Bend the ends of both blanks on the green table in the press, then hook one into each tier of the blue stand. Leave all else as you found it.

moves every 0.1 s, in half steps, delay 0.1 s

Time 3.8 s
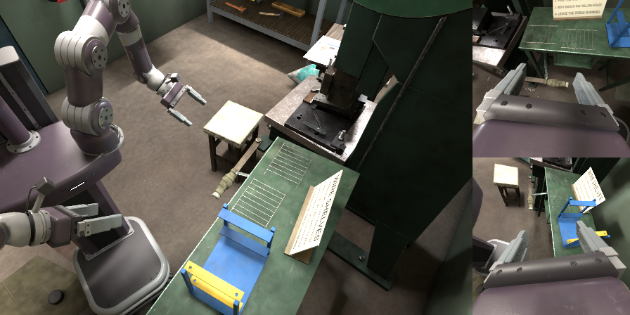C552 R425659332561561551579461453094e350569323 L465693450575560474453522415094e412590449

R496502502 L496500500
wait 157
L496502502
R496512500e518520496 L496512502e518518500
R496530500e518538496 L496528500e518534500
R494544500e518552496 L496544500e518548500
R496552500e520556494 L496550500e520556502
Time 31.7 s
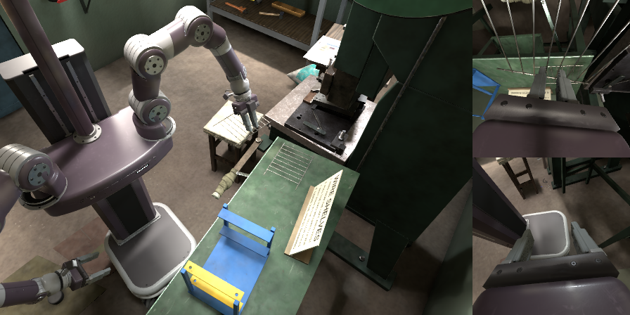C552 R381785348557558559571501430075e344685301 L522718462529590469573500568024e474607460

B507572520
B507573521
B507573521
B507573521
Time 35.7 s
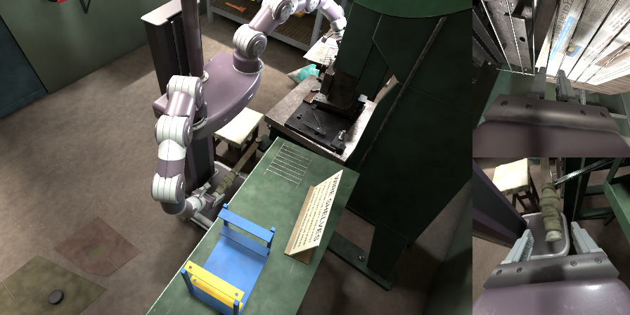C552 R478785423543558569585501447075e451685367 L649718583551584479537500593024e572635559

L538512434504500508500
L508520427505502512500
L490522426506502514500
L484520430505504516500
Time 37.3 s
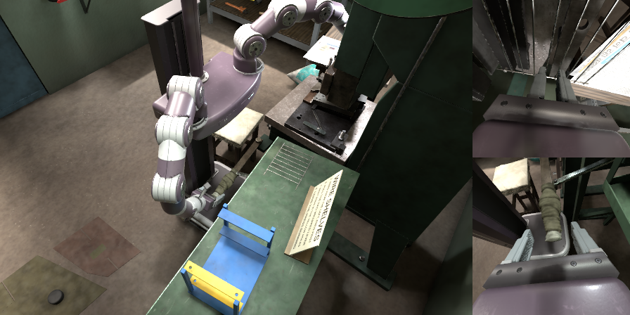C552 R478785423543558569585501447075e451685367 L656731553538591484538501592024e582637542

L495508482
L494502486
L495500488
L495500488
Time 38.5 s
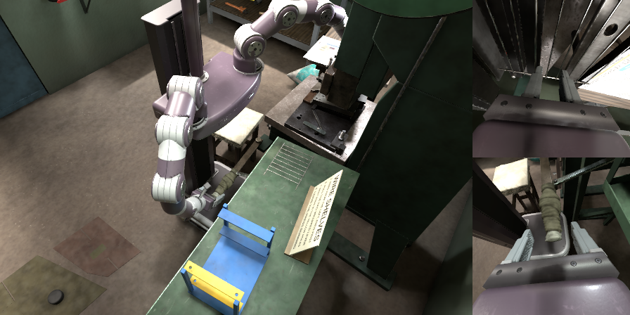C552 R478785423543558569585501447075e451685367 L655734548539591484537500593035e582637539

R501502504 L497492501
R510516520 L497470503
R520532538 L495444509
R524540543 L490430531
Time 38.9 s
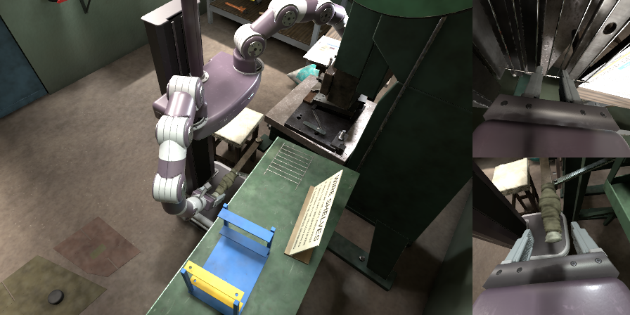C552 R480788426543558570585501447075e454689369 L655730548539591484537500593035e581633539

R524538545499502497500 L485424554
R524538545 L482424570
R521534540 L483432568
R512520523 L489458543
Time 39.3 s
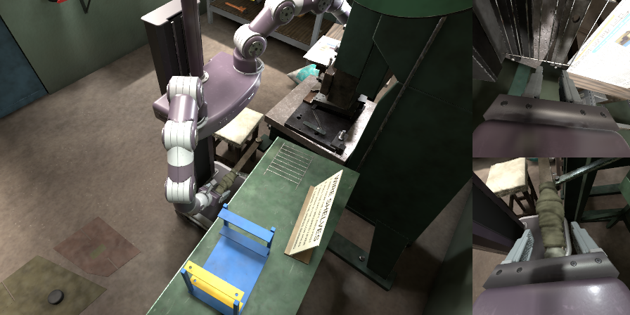C552 R486796435543557569585500447075e460699375 L652715559539591484537500593035e576624545

hold
R498500499
hold
hold
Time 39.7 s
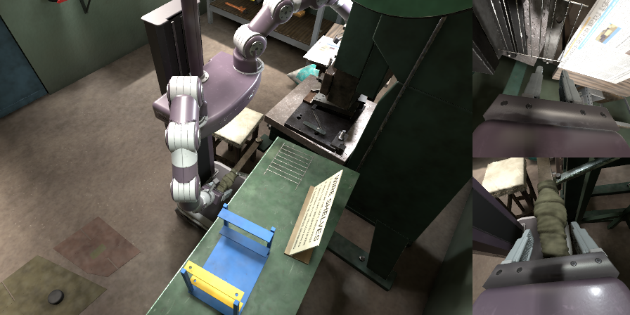C552 R487798437544558569585500447075e461700375 L652711563539591484537501593035e575624546

hold
R500498500 L499496502
R502496501
R501496503
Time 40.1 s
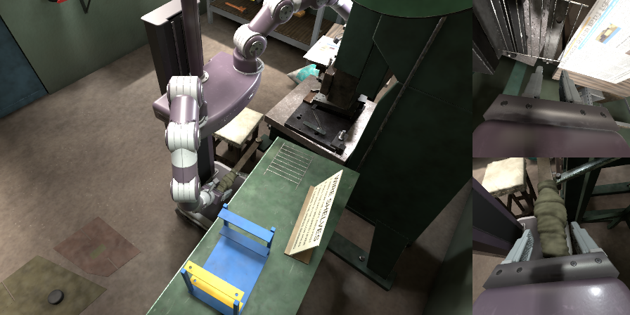C552 R487798437544558569585500447075e461700375 L652711563539591484537501593035e576624546

hold
L498496499
hold
hold
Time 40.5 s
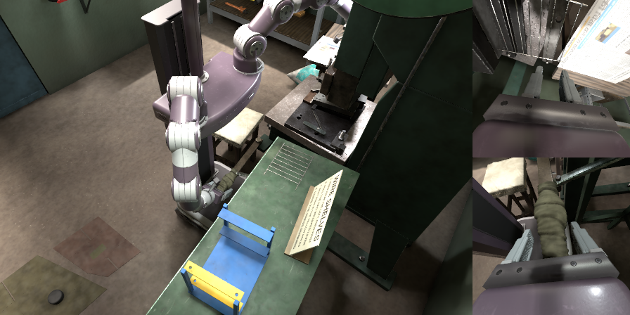C552 R487798438544558569585500447075e461700375 L652711563539591484537501593035e576624546

R500500500500500500460
R500500500500500500460
R498498499500500500460
hold
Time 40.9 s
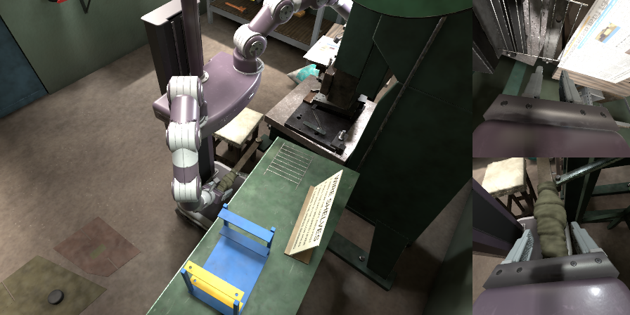C552 R487798438544558569585500447075e462700375 L652711563539591484537501593035e576624546

hold
hold
R500500500500500500460
R497500503500500500490
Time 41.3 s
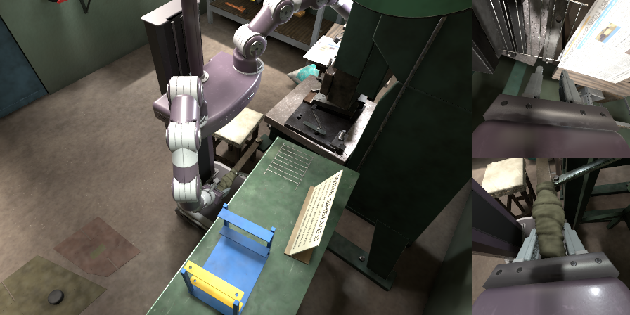C552 R487798437544558569584500446047e462699375 L652711563539591484537501593035e576624546

R494500505501500498490
R484500512501502498490
R469498524500504500500
R454496540502506501490
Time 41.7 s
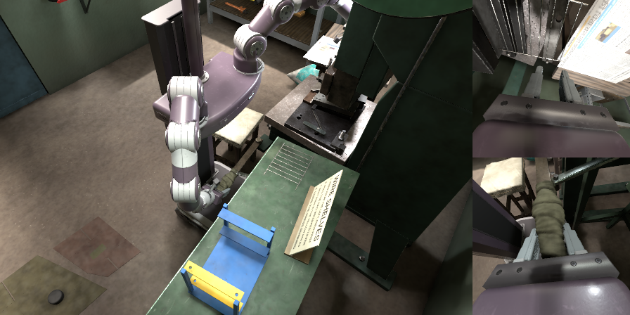C552 R486798437546558567583499444044e455700376 L652711563539591484537501593035e575624546

R448494553503506499490
R449494555503506499490
R456494553503502499490
R474494542
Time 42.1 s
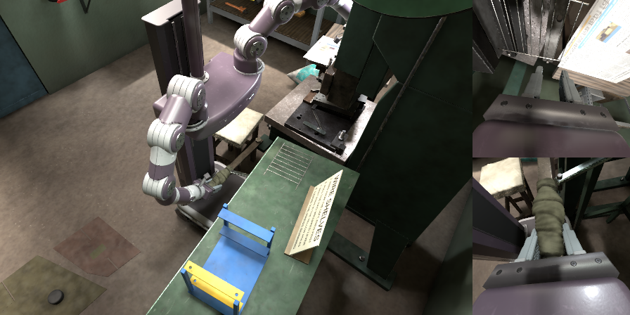C552 R475798444552559562577500436044e428702385 L652711563539591484537501593035e575624546

R492494527503492497500
R512494508503486497500 L499500502
R530494491503480497500
R542494480503478499500
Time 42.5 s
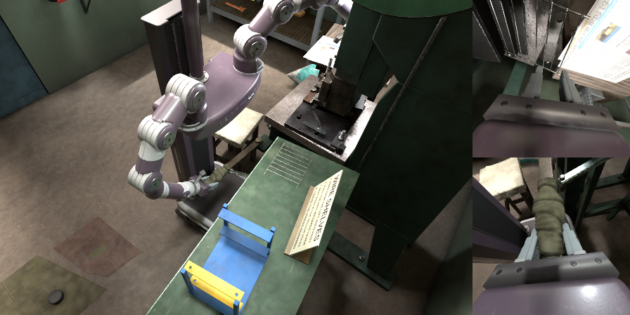C552 R475798444552559562577500436043e434702382 L652711563539591484537500593035e575624546

R548494475503480499500
R544494480504484499500
R535494488503490499532
R521494500503496499500
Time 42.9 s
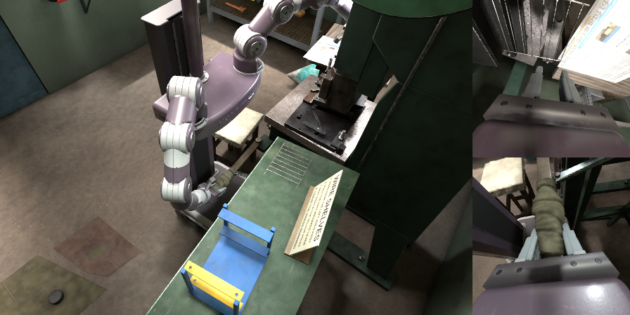C552 R485798437544558568584500445043e459700375 L652711563539591484537500593035e575624546

R507496504
hold
hold
hold
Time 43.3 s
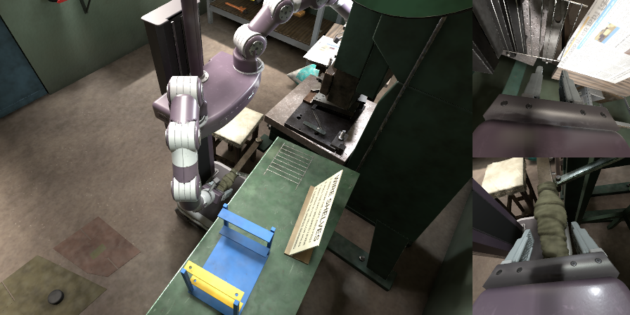C552 R487798438544558569584500446075e461700375 L652711563539591484537501593035e576624546

hold
hold
hold
hold
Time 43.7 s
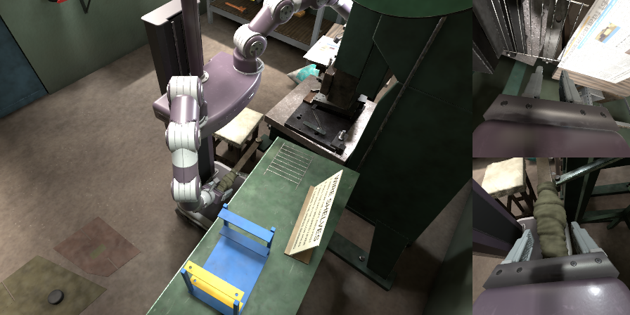C552 R487798438544557569584500446075e461700375 L652711563539591484537501593035e576624546

hold
hold
hold
hold
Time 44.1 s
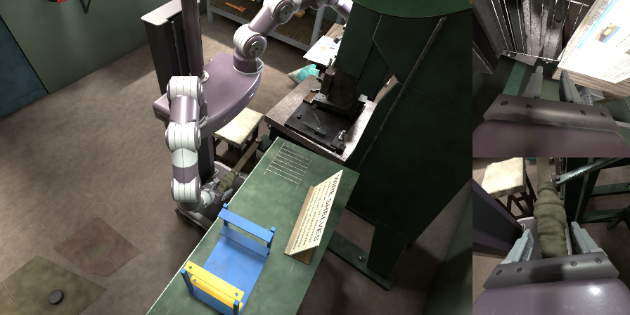C552 R487798437544557569584500446075e461700375 L652711563539591484537501593035e576624546

hold
hold
hold
R484480476 L503524476500502500500
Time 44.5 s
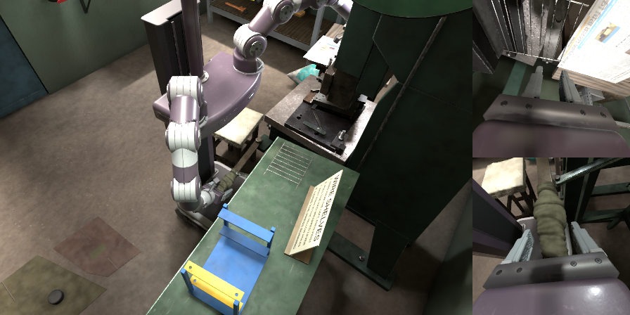C552 R487798437544557569584500446075e461700375 L652711563539591484537501593035e576624546

R471462453 L510550455
R466454443500498500500 L514562443
R467454446 L513562445501500498500
R467454446 L509556457
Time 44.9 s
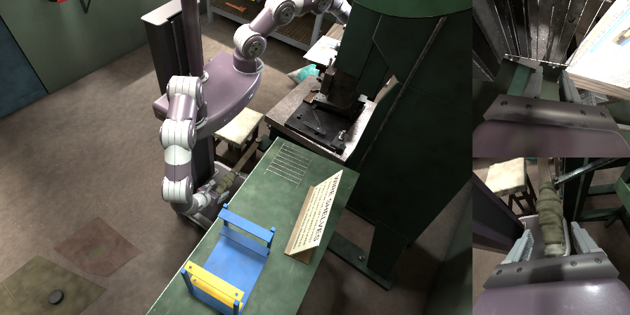C552 R482790428544558569584500446075e453690369 L654721554538591484538501592035e580630541

R468456450 L505548472
R476472469 L502538486
R489490488 L499528496
L498518499
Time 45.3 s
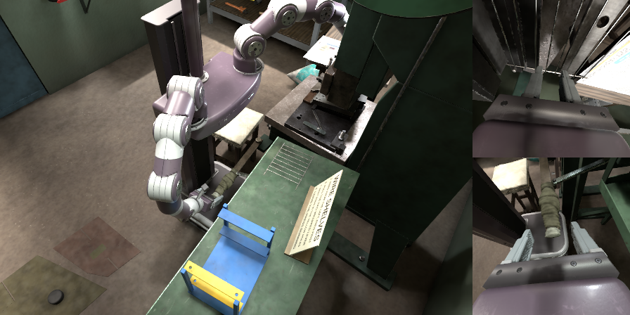C552 R476784420544558569585500447075e448683366 L656731549539591484538500592035e582635540

L500508500
L498502499500502500500
R500498500
L497498501
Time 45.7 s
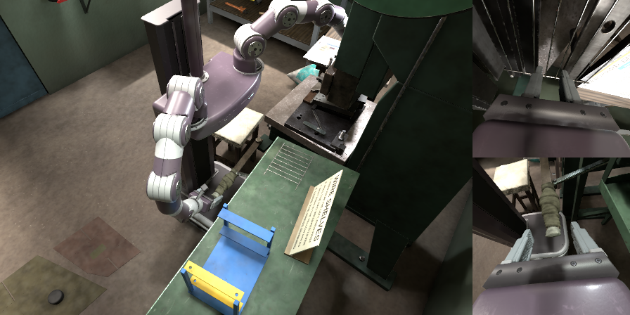C552 R476783420544558569585500447075e448683366 L656734549539591484539500592035e582638540

L497498501500500500465
hold
hold
hold
